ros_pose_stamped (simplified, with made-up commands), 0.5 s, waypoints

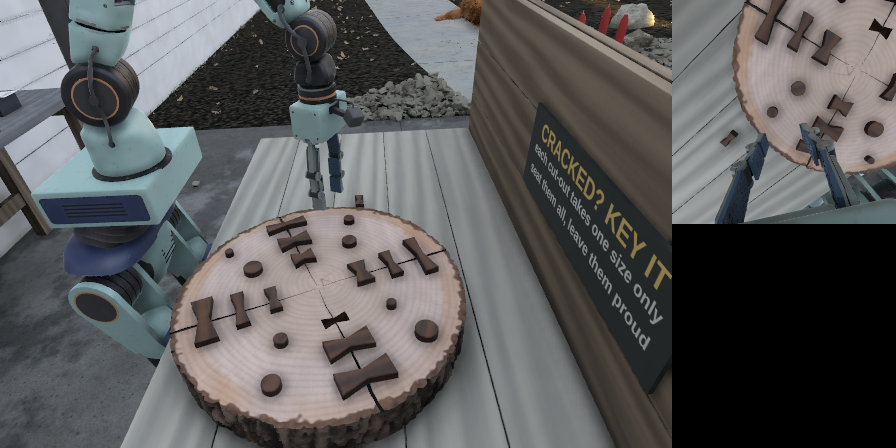R 412 -26 142, 0 -1 -100, -43 -90 1, 56. Base. Camera 501 -721 574, -9 80 -59, 100 5 -8
pose: {position: {x: 0.4117, y: -0.0258, z: 0.1419}, orientation: {x: 0.976, y: -0.220, z: 0.000, w: 0.007}}
gripper: {position: 0.0564}
base: {forward: 0.0000, left: 0.0000, turn_left: 0.000}

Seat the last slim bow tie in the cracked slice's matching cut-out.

pose: {position: {x: 0.4602, y: 0.0998, z: 0.0938}, orientation: {x: 1.000, y: -0.010, z: 0.003, w: 0.001}}
base: {forward: -0.0001, left: 0.0000, turn_left: 0.000}
